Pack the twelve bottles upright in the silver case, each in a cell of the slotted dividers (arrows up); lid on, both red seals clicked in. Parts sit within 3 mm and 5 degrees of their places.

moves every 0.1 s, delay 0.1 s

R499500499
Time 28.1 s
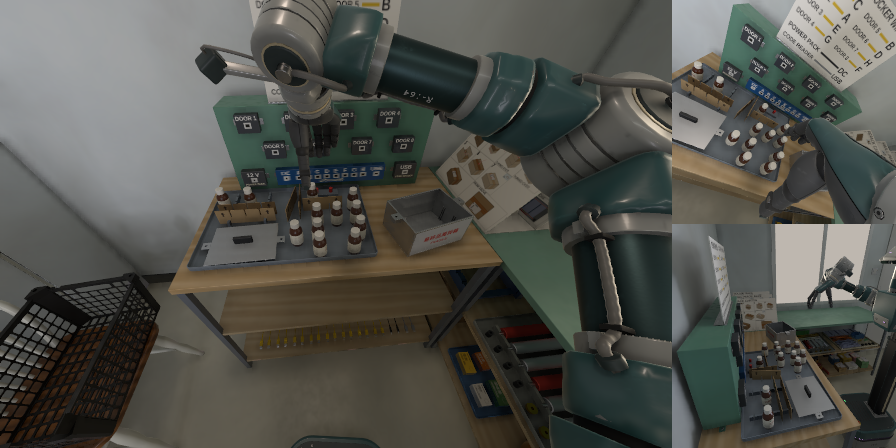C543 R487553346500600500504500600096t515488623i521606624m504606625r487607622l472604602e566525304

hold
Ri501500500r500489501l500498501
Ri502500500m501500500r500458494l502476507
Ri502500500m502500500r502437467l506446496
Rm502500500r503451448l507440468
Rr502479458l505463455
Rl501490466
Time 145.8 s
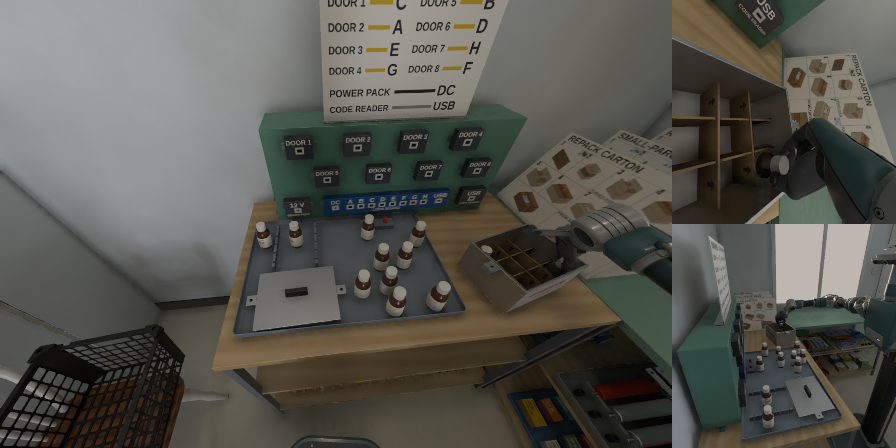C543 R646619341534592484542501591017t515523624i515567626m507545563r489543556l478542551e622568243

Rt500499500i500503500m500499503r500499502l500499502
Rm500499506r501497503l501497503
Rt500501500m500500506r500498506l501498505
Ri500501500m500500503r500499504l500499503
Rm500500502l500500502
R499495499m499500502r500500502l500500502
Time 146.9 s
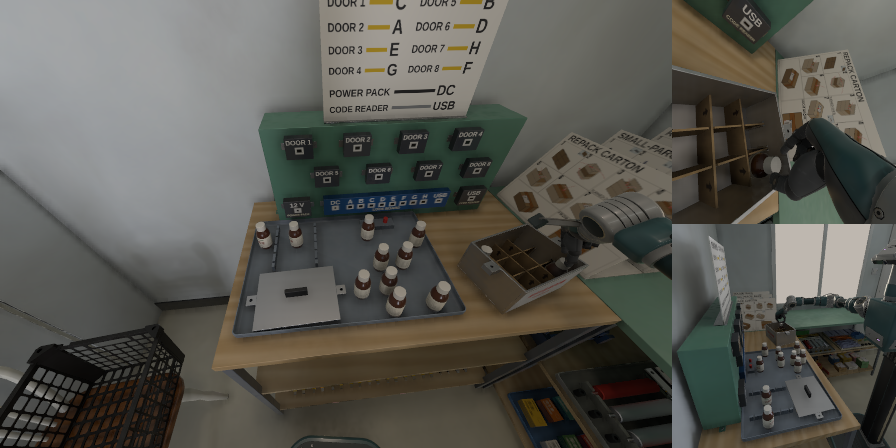C543 R644611341528595485547500588019t515523624i515570626m506544572r490540564l479539558e622567243

R452490506506511510500e498502510
R447496507507511510500m500500501
R446500506507511509500
R446501506507510508500
R446501507507510508500
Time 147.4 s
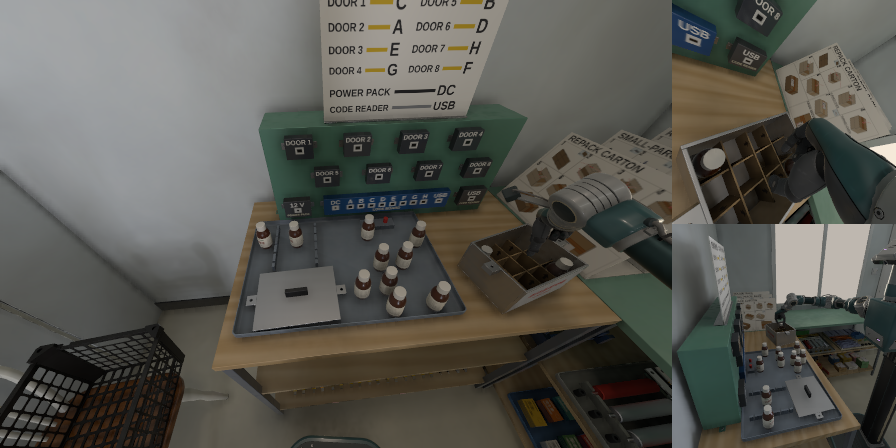C543 R619606345509599493564500577024t515520624i515574626m506544574r490540566l478539559e621569248

R446501507507511508500
R445501506508511507500
R445501506508510507500
R445501506508510507500
R445501506509510507500e482517527
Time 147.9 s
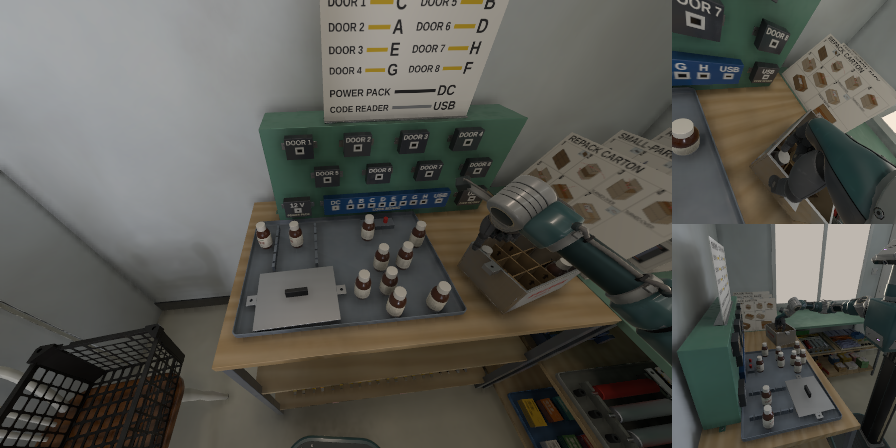C543 R587607349493599509579500561024t515520624i515574626m506544574r490540566l478539559e614581263

R445501506509510506500
R446502505509511505500
R449502505509510505500
R455501504508508504500
R466501503506506503500
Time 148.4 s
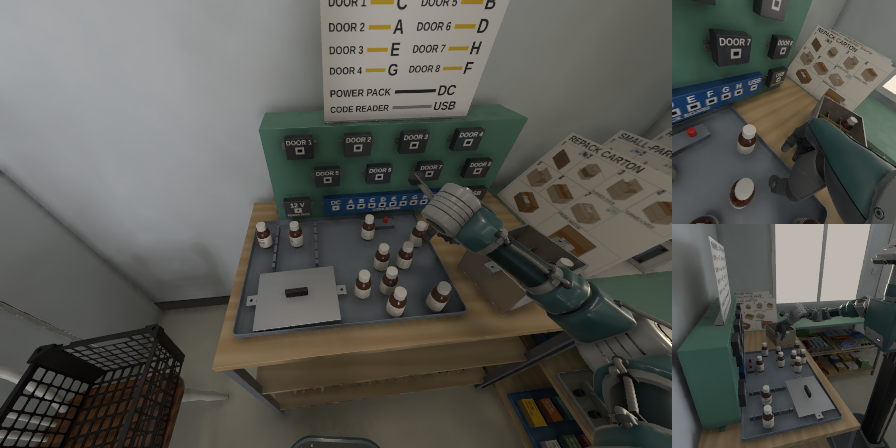C543 R558608353486595528589500545025t515520624i515574626m506544574r490540566l478539559e600591278

R477501502504504502500
R487500500502502501500
R493500499501501500500e498499503
hold
R499499500
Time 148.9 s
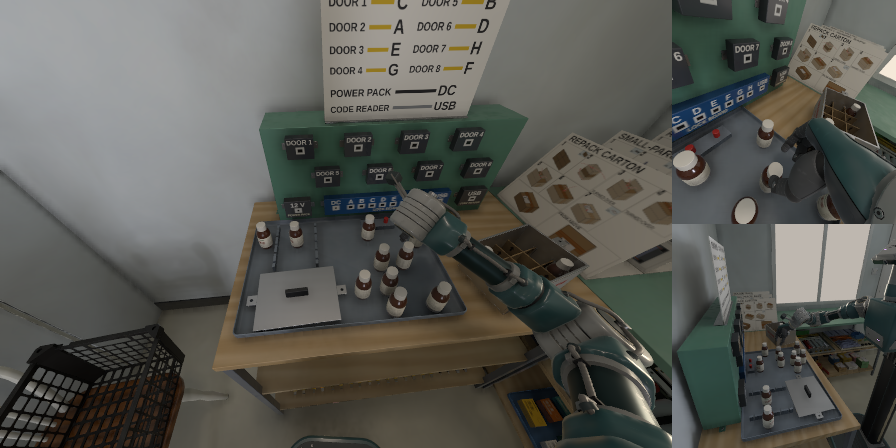C543 R550608355486593534592499540025t515520624i515574626m506544574r490540566l478539559e596593282

hold
hold
hold
hold
R499506499
R499513499
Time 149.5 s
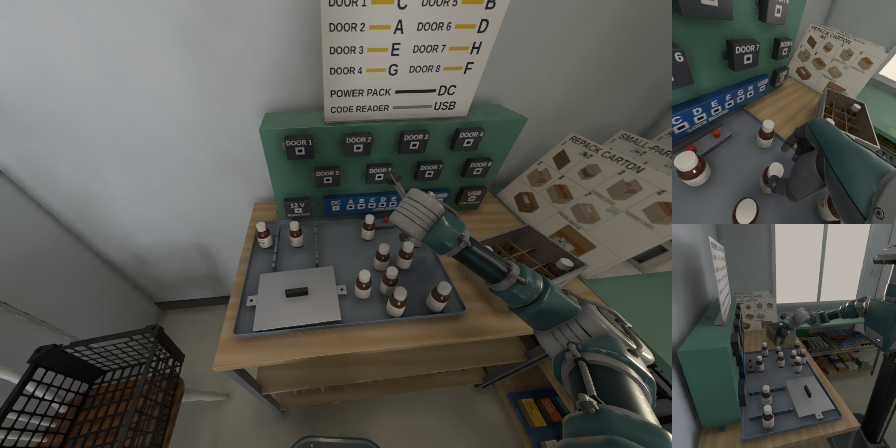C543 R550608355486593534592500540025t515520624i515574626m506544574r490540566l478539559e596593282

R500517498501500501500
R499517498t500503500i500496500
R499515499500500500500t500505500i500494500
R499512499i500494500
R499507499t500504500i500494500
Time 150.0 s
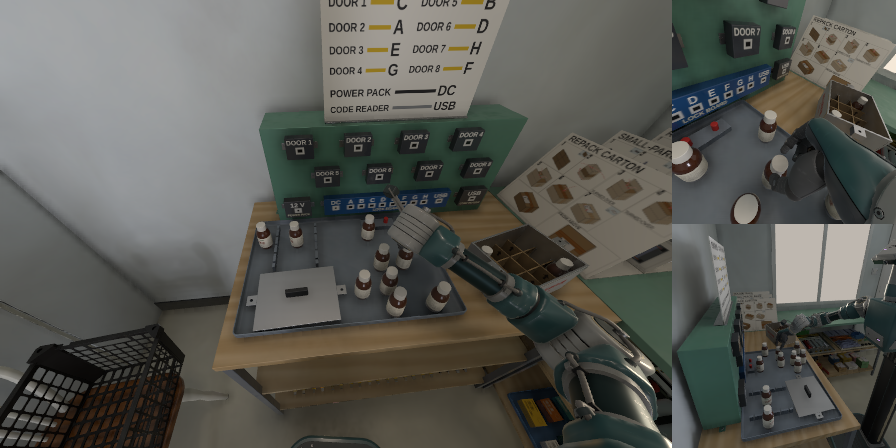C543 R550618355485593534592500540018t515524624i515569626m506544574r490540566l478539559e596597279

Rt500503500i500494500
Rt499504500i500493499
Rt500501500i500498499
Rt500507498i501491497m500500499r500500499
Rt501515496i502484495m500500497r500500497l501500498
